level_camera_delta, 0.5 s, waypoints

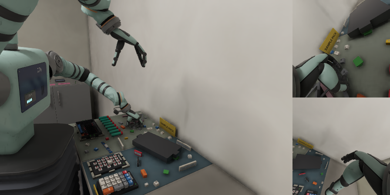R -59 73 614, 0 100 0, 99 0 12, 81, tips 13 -10 103, 18 89 104, 3 90 105. L -59 493 955, 0 100 0, -100 0 3, 13, tips 14 -22 91, 14 -58 91, 5 -36 62. Base. Camera 1297, 1 30 95, 100 -2 0

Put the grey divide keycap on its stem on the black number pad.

R500500500500500500500 L500502498500500500499t499501500i500500500m500499499 B500500500
